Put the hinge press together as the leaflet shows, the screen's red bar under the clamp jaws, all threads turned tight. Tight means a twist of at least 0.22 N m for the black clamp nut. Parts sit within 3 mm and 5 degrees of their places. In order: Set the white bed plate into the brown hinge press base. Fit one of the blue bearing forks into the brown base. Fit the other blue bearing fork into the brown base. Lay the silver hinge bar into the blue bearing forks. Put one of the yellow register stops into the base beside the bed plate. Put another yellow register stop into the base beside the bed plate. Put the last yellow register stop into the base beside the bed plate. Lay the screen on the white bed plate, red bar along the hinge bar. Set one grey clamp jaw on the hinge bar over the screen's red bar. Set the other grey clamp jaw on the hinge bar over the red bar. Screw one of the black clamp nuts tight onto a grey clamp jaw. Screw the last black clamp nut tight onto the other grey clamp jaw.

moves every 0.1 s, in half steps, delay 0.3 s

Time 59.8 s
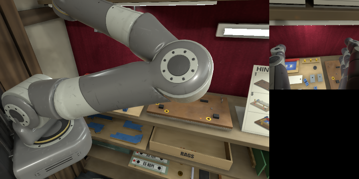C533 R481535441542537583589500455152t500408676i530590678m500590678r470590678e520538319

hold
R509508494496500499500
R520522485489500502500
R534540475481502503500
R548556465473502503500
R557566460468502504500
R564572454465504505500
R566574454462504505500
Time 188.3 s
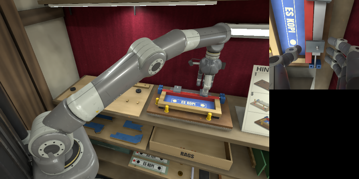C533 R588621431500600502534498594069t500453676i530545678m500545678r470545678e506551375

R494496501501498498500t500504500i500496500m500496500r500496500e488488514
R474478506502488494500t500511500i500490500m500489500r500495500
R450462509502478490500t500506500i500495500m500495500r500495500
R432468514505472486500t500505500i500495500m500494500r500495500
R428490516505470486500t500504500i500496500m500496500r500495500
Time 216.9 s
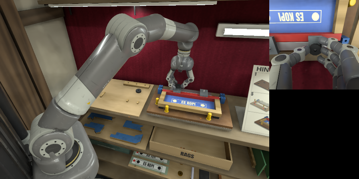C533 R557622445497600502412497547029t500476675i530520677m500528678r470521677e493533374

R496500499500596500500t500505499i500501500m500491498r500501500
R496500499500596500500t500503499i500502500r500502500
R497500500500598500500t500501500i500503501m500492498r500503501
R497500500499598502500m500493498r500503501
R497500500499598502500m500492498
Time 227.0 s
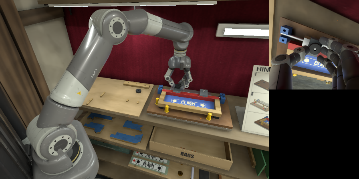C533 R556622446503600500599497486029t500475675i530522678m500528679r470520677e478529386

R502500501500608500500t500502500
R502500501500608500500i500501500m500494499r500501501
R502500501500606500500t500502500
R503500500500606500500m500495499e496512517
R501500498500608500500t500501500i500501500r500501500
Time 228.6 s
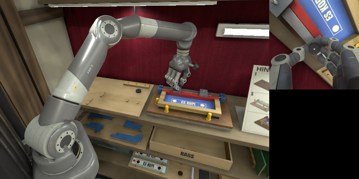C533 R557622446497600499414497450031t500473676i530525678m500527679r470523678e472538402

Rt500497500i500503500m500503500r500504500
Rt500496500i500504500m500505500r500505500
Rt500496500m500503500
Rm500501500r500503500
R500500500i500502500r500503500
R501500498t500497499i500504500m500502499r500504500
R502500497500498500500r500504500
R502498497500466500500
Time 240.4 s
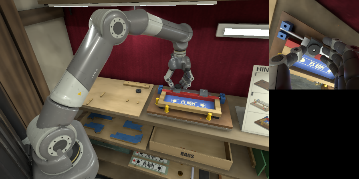C533 R556623446505600501599495513037t500470675i530529678m500530678r470529677e478529385

Rt500513496i500495499m500494498r500496499
Rt500520493i500491497m500491497r500492497
R498500499t500521492i500491497m500490497r500492497
R498498499t500521492i500491498m500485496r500491498
R496496499m500482496
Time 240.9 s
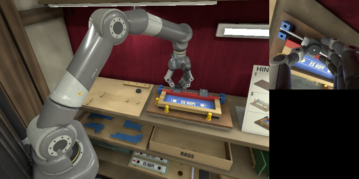C533 R556623446505600501599495513032t500472675i530526678m500528678r470526677e478529385

R496498499t500519493i500495499m500481495r500495499
R496498499500508500500t500517494m500479495r500498500
R497498500502524501500t500511497i500501501m500481495r500501501
R499498502500536503500t500505499i500505502m500483496r500505502
R500500500499538502500
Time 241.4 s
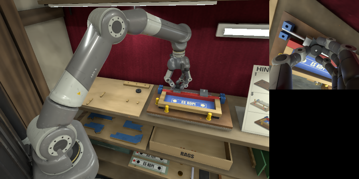C533 R555623446505600501599495513030t500479674i530514675m500532679r470515674e477528385

R499502502499538502500
R499500502500540500500t500507497i500501500m500482495r500501500
R499500502500540500500t500510497i500498500m500481495r500498500
R499500502500540500500t500512495i500497499m500481494r500497499
R499502502500540500500t500514495i500496499m500479494r500496499
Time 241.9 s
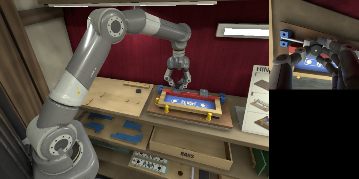C533 R555623446505600500598495479029t500479675i530518676m500531679r470518676e476529388

R500500500500540500500t500516493i500496498m500478493r500496498
R500500500500540500500t500517493i500496499m500477493r500496499
R500500500499540502500t500518493i500496499m500475493r500495499
R500500500499540502500
R500500503500538500500i500498499m500474492
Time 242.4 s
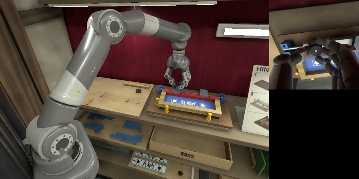C533 R555623447504600498585495448028t500480674i530514675m500531679r470515675e475530390

R502500501500540500500t500517493i500498500m500472492
R503502500500540500500e502504504
R500502500500532500500
R500500500500516500500
hold
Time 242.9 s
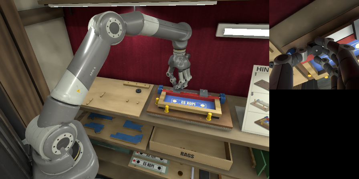C533 R556623447503600496560495420027t500482674i530510674m500532679r470510674e475532394

hold
Rt500509497m500483496r500499500
Rt500501500m500498500r500499500
Rt500499500i500502500m500501500r500502500
Rt500498500i500503500m500502500r500504500
Rt500496499i500505500m500503499r500505500
Rm500503499r500504500
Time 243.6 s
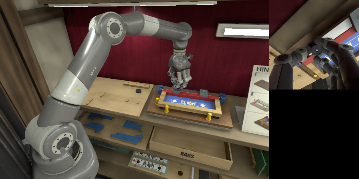C533 R556623447502600496549495413030t500481675i530509674m500534680r470510674e475533394

Rt500497500
Rt500496501i500508502m500498500r500507502
R501500498t500494501i500511503m500496499r500510503
R502500497t500494501i500511503m500493499r500510503
R501500496t500494501i500509502r500509502
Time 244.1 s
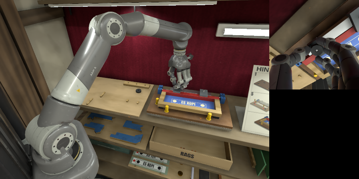C533 R556623447502600496548495412036t500477674i530514674m500537679r470515674e475533394

R501500496i500506501
Rt500495501i500505501m500499500r500506501
R501498496
Rt500495500i500504500m500502499r500505500
R502500497t500497500r500503500
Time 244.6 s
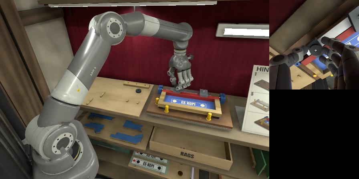C533 R556623446502600496548495412037t500470675i530527678m500531679r470527677e475533394

Ri500503500
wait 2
R501498498
R502496497500494500500
R502496497500464500500
R501498498500432500500
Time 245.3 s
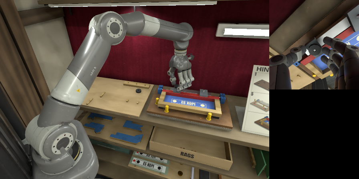C533 R556623446502600496548495412044t500466676i530532678m500533678r470532678e476532393

R501500498500418500500
R500500500500416500500
R500498500500416500500
R498500499500422500500t500503500i500497500m500497500r500497500
R498502499502452501500i500498500m500499500r500499500
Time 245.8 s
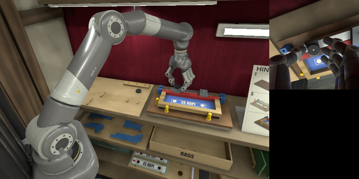C533 R557622445504600497581495441044t500466676i530532678m500533678r470532678e477531390

R497504500t500509498i500495499m500496499r500496499
R497502500500498500500t500504500i500495500m500496500r500496500
hold
Rt500498501m500497501r500497501
Rt500504499i500499500m500499500r500499500
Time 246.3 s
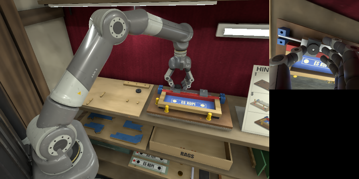C533 R557623445504600500600496491037t500470675i530529678m500530677r470530677e478529386

Rt500512497i500495499m500496499r500496499
Rt500516495i500493498m500494498r500494498
R498500499t500520493i500490497m500491497r500491497
R496500499t500521491i500491497m500487496r500491497
Rt500520492i500492498m500484496r500492498
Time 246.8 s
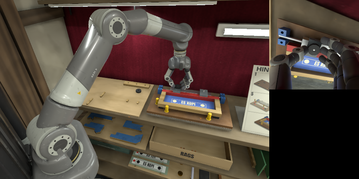C533 R556623445505600500600495491030t500474675i530524677m500527677r470525677e478529386

R497498500m500481495
Rm500480495r500497500
Ri500498500m500479495r500498500
Rt500518493m500478494r500498500
Ri500498500
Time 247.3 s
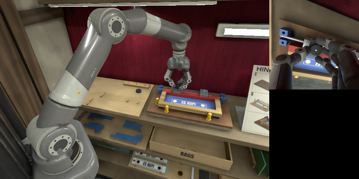C533 R555623446505600500599495491028t500480674i530512674m500531678r470513674e477528386

R500500500500502500500
R499500502500516500500
R499500502502530501500t500518493i500499500m500476494r500499500
R500500503500536503500t500513496i500502501m500479495r500501501
R502500501499538502500m500478494
R502502501500540500500t500514495i500501500m500476493r500500501
R500502500500536500500t500517493i500498499m500475492r500498499
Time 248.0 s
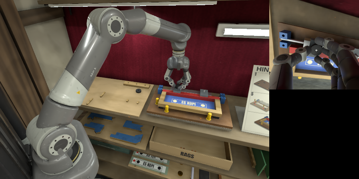C533 R555623446505600500598495479027t500481674i530510674m500531679r470512674e477528387

R500502500500522500500
Rt500518493i500497499m500473492r500497499
hold
hold
Rt500509497m500486497
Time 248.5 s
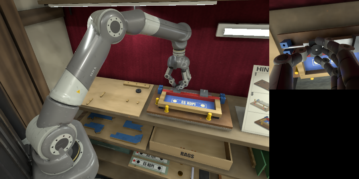C533 R555622446504600498587495451027t500481674i530510674m500531679r470511674e476530389

Rt500499500i500501500m500499500r500501500
Rt500498500i500503500m500501500r500503500
hold
hold
hold
Rt500497499i500503500m500503499r500504500
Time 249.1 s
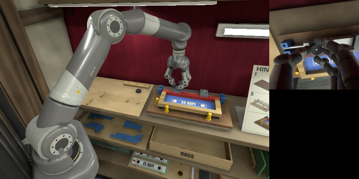C533 R555622446504600498587495450031t500480675i530510674m500533680r470511674e476529389

R499500502
Rt500496499m500503499
Rt500496501i500507502m500499500r500506502
R500500500t500495501i500510503m500497500r500509503
R501500498t500495502i500511504m500494500r500510503
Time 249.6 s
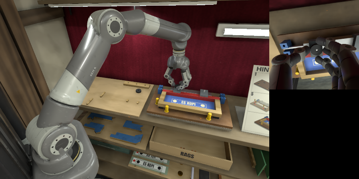C533 R555623446504600498587495450036t500477674i530514674m500536679r470515674e476530389

R502500497t500495501i500510502r500509502
R504500498t500496501i500506501m500495499
R504500498t500496501i500506501m500497499r500505501
hold
R501498498t500496500i500505500m500501499r500505500
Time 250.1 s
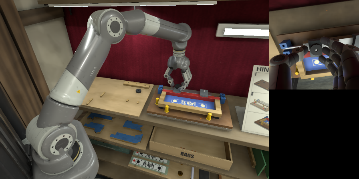C533 R556623446504600498587495450038t500471675i530527677m500532679r470527677e476530389

R502498497i500503500
Rm500502500
Rr500501500
R497492500t500497500i500503500m500503500r500502500
R493478503502496497500m500502500
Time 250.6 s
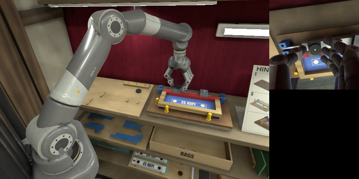C533 R556623446504600498587495450042t500466676i530532678m500532677r470532678e476530389

R486472502503488492500i500502500
R475480504506480487500
R467492509510472482500
R463496508510468478500
R455498508513462475500
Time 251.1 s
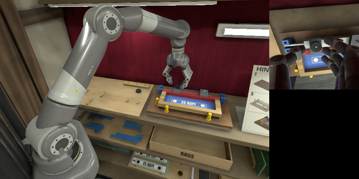C533 R554618446509600501589493456047t500464676i530535678m500534678r470534678e474527387

R446500511515454471500
R440500512513448470500
R434500515511442471500
R429502518505438472500
R426500519494436477500
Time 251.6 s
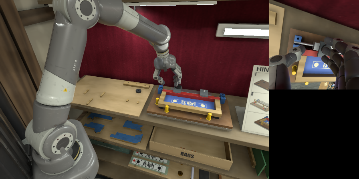C533 R540618450529593522596471494047t500463676i530535678m500534678r470534678e456511372

R425500521484434484500
R428500523477434494500
R434498522471438504500
R441498522466442510500
R446500521464448514500
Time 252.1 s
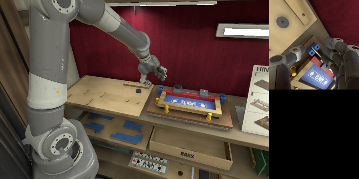C533 R522618455530589534577456546047t500463676i530535678m500534678r470534678e449507364

R455504520465456515500
R461510517471462514500
R465518515475468512500
R472528512479474510500
R479540510483480507500
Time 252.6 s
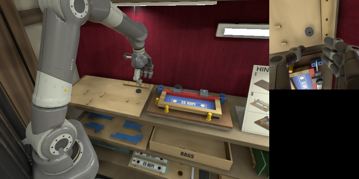C533 R506618460508599515545483588047t500463676i530535678m500534678r470534678e454510370

R488544504489488505500
R494540501496494502500
R497526500
R500510500
hold
